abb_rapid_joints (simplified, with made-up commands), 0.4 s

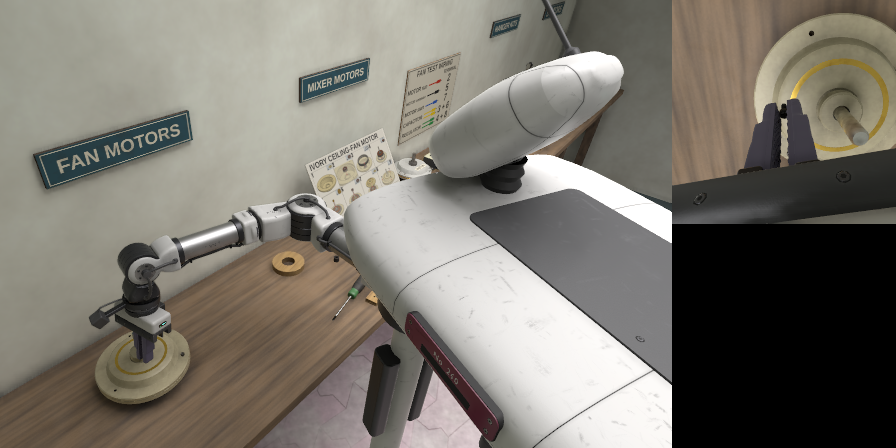R joints -11 92 -89 91 -84 81 -24, 521 498 129, -12 15 -98, 82 58 -1, 8. Torso joints 650. Base. Camera -200 433 919, 73 -38 -57, -43 -90 5
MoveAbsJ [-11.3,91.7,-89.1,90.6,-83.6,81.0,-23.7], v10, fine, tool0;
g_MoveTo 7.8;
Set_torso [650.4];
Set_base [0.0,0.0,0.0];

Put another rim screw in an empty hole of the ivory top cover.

MoveAbsJ [-29.1,92.7,-94.4,69.1,-85.9,86.4,-35.7], v300, fine, tool0;
g_MoveTo 0.0;
